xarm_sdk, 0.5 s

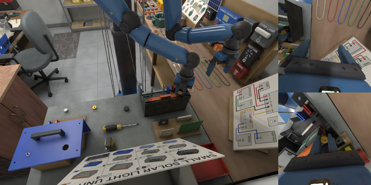R 415 245 127, 0 0 -100, 53 85 0, 24. L 396 443 231, 0 0 -100, 0 100 0, 94. Base. Camera 861 -78 726, -63 12 -76, 20 98 -1
right.set_servo_cartesian([414.9, 245.2, 126.7, 179.9, 0.0, 147.9])
right.set_gripper_position(219)
left.set_servo_cartesian([395.6, 442.8, 231.4, -180.0, 0.0, 180.0])
left.set_gripper_position(850)
base.move(0.0, 0.0, 0.0)

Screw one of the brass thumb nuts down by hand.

right.set_servo_cartesian([415.0, 245.2, 127.5, 179.9, 0.0, 84.8])
right.set_gripper_position(0)
left.set_servo_cartesian([395.6, 442.6, 231.4, -180.0, 0.0, 180.0])
base.move(0.0, -0.2, 0.0)
